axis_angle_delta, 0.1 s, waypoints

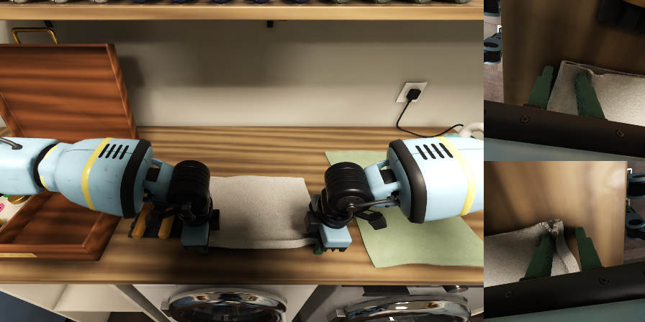R 388 -183 19, 2 1 -100, -100 0 -2, 30. L 391 92 21, 2 0 -100, 100 1 2, 30. Base. Head 0 42. Camera 146 0 505, 74 0 -67, 0 -100 0

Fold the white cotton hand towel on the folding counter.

right position: -1.8 -0.1 -0.4; rotation: -0.45 0.88 0.14 1.0; gripper: 3.0
left position: -1.7 0.1 -0.3; rotation: 0.06 0.99 0.13 0.4
base: 0.0 0.0 0.0
head: 0.1 -0.7
